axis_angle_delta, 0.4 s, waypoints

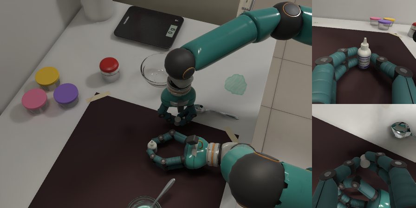R 624 32 43, 1 0 -100, -89 -45 -1, 8, tips 0 -14 146, 12 10 146, -12 13 147. L 653 135 33, 97 12 -20, 12 -99 0, 20, tips 0 19 145, 12 -18 146, -12 -19 146. Camera 482 519 852, 22 -52 -82, -94 -35 -3

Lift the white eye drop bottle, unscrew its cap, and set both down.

right position: 0.0 -0.1 -2.1; gripper: 0.0; thumb: 0.0 0.8 -0.3; index: 0.0 -0.3 -0.2; middle: 0.0 -1.0 -0.4
left position: 0.0 0.2 -1.0; rotation: -0.18 0.39 0.90 0.7; gripper: 0.5; thumb: 0.0 -0.8 -0.3; index: 0.0 0.6 -0.2; middle: 0.0 0.6 -0.2
